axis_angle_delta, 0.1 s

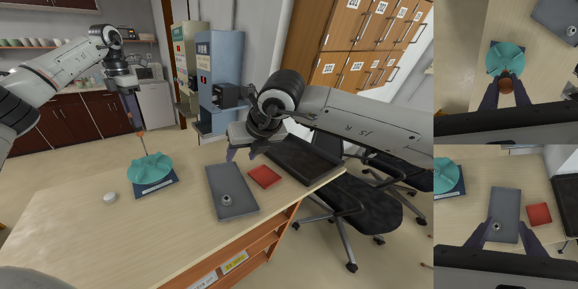R 516 101 241, 40 28 -88, 56 -83 -1, 66. L 502 512 295, 0 -1 -100, -27 -96 1, 28. Base. Camera 152 34 531, 77 32 -56, 38 -92 0

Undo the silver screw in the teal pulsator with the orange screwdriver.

right position: 0.0 0.4 0.0; rotation: -0.11 -0.28 0.95 2.9
left position: 0.1 0.1 0.1; rotation: 0.02 -0.02 -1.00 21.2; gripper: 1.9
base: 0.0 0.0 0.0
